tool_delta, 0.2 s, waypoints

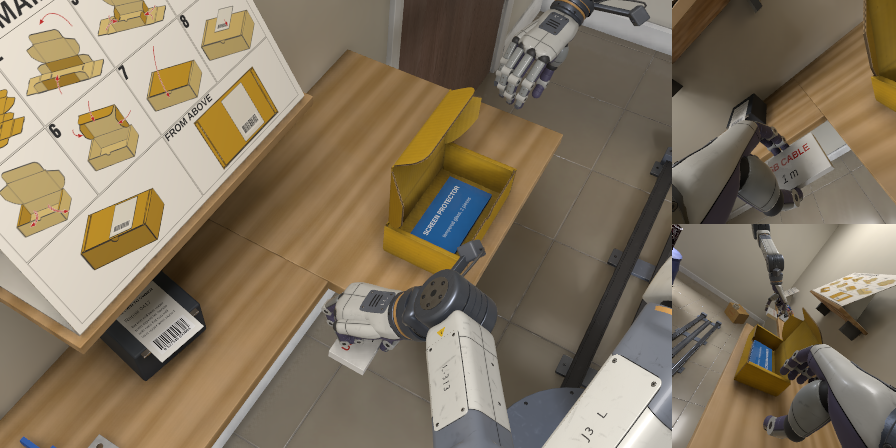R 320 856 934, -25 93 -28, -63 -37 -68, 60, tips 15 9 124, 21 84 126, 4 85 126, -12 85 121, -27 87 110. L 36 901 506, -7 100 5, 86 8 -50, 49, tips 15 -14 124, 24 -79 125, 6 -79 125, -10 -43 55, -22 -41 51. Base. Camera 1809, 0 79 61, 100 0 0

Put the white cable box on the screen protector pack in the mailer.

R500500500500500500501t500500500i500500500m500500500r500501500l500499500 L553527491502500501485t501482498i499509499m500509498r500500500l500500500 B500500500
